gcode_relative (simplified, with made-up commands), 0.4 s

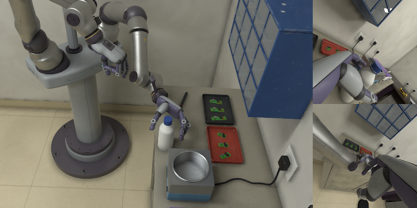R 531 -129 207, 1 -1 -100, 89 46 1, 21, tips 16 21 137, 25 81 138, 5 36 98, -11 31 88. L 787 -97 94, 54 -82 -18, -83 -55 0, 92, tips 17 3 137, 27 -105 138, 5 -106 138, -17 -107 134. Camera 1283 -655 952, -51 50 -70, 67 74 5

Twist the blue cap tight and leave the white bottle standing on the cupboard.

T1 G91 G1 X0.0 Y0.0 Z0.0 A0.0 B0.0 C0.0 S21.1
T2 G91 G1 X-20.1 Y30.4 Z4.6 A0.0 B0.0 C0.0 S92.3
